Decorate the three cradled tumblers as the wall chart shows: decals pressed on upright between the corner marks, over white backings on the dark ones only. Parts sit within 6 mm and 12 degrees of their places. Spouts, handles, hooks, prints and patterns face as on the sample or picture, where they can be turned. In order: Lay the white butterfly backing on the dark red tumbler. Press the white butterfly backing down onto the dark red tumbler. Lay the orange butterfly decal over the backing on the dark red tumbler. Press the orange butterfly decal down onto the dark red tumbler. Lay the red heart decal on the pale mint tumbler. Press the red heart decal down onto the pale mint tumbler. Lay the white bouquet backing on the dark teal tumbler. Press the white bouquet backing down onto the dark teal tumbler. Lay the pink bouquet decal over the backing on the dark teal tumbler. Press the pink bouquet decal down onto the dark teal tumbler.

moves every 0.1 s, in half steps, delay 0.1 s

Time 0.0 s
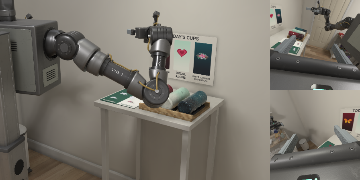C518 R506563659465507594594504535110e520608559 L385577702588507453453498412110e278600698

hold
B505500500
B518500500
B532500500
B538500500
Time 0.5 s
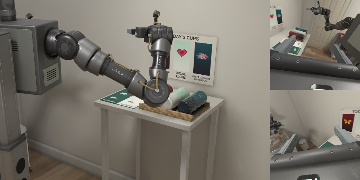C518 R507562662465506594594503535110e521608562 L385576705588507453453498412110e279600700

B532500500
B518500500
hold
hold
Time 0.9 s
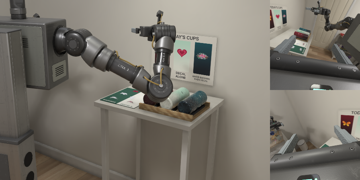C518 R511564677465508593594504535110e525608574 L390578720588507453453497412110e282600712

hold
hold
hold
hold
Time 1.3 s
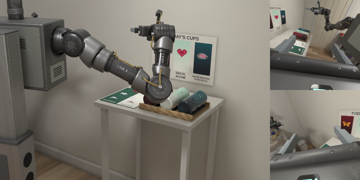C518 R511563674465507594594504534110e524608574 L389577716588507453453498412110e282600712

hold
hold
hold
hold
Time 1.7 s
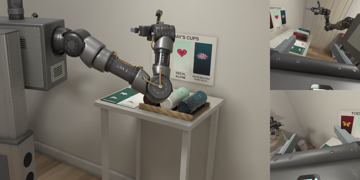C518 R510563673465507594594503535110e525608574 L389576716588507453453498412110e282600712

R496516508496496498485
R490532512492490496470
R483554523490484494500
R477570535488482494468
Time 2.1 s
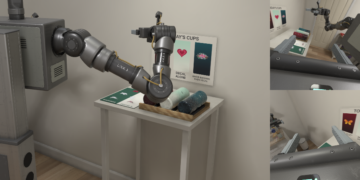C518 R509567675462510592592503538090e525607574 L389577717588507453453498412110e282600712

R471588547486482492500
R470594555486482492482
R468598557488482492500
R468600557488482492497
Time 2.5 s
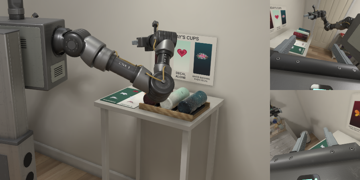C518 R504583684452520585587503549051e526606576 L389577717588507453453498412110e282600712

R468600557488482490500
R470600557488482490500e510498556
R470598557488482490500e504508568
R468602559488480490500e498516578
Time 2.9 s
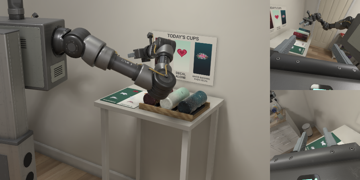C518 R498602695443530577581502559048e528605584 L389577717588507453453498412110e282600712

R468602559488482488500e494518582
R468602557490482488500e488520584
R470602555490482488500e485520586
R470602553490482488500e481518589
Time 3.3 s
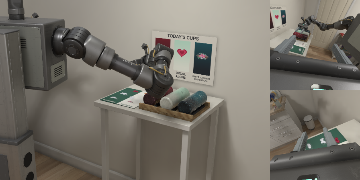C518 R492622706436539566572501569048e526609599 L389577717588507453453498412110e282600712

R470606553490482486500e477516591
R471602551490482486500e475512589
R475598545490482486500e476500585
R479590537492482486500e484488576
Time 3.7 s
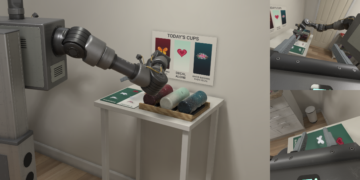C518 R486642716432548555563501578048e522612616 L389577717588507453453498412110e282600712

R487574524494484488500e490480562
R492556512494486490500e493480548
R498530504496492494500
R500512500498496496500
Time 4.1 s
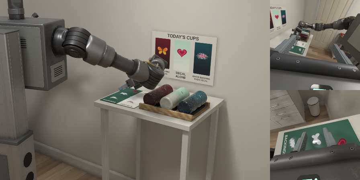C518 R483655721430555545555500584048e519609628 L389577717588507453453498412110e282600712

hold
R500498500
hold
hold
R500510500
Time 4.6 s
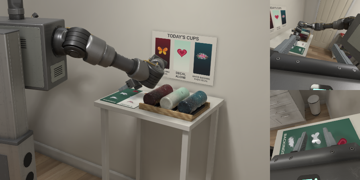C518 R483656721430556545554500584048e519609630 L389577717588507453453498412110e282600712

R500520498
R498526498
R500520498
R500512498
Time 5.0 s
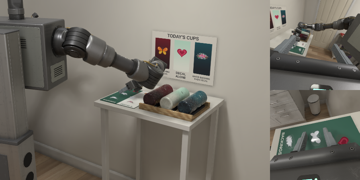C518 R483659721430556545554500584048e518610630 L389577717588507453453498412110e282600712

R500506500
R500502500
hold
hold
R500500500500500500487
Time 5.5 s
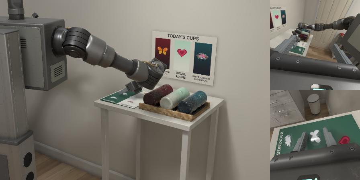C518 R483660720430556545554500584048e518610630 L389577717588507453453498412110e282600712

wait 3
R500500500500500500497
hold
hold
R502478496
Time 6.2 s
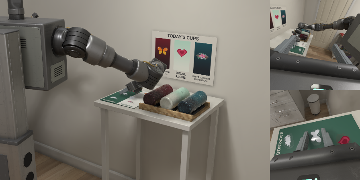C518 R483660721430556545554500584038e518610630 L389577717588507453453498412110e282600712

R508456494
R524430485500502500500
R537422475e537452467
R559422460e543442459
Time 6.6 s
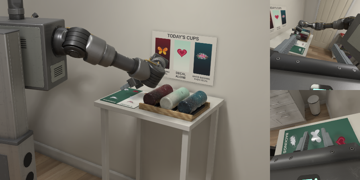C518 R486651719431556545555500584038e520608628 L389577717588507453453498412110e282600712

R573430450e543434451
R582444444e537438451
R588456441500500500500e535434453
R590466439e529436457
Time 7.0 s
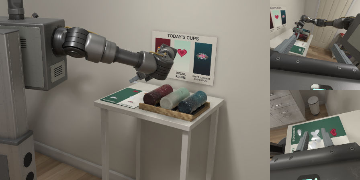C518 R500639709431556545555500584038e528596620 L389577717588507453453498412110e282600712

R594474437e525430461
R596482435500502500500e523436469
R596490437e515440480
R590500441e508450496
